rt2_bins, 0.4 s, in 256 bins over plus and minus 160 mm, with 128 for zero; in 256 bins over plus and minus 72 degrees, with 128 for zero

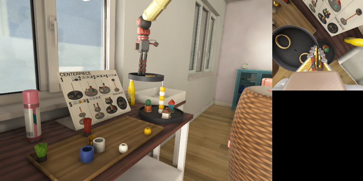R 704 -239 285, 0 1 -100, 73 -68 0, 2. Base. Camera 198 611 361, 53 -83 -19, -84 -54 4

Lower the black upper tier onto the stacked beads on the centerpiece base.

0 124 84 158 128 128 140 254 128 128 128
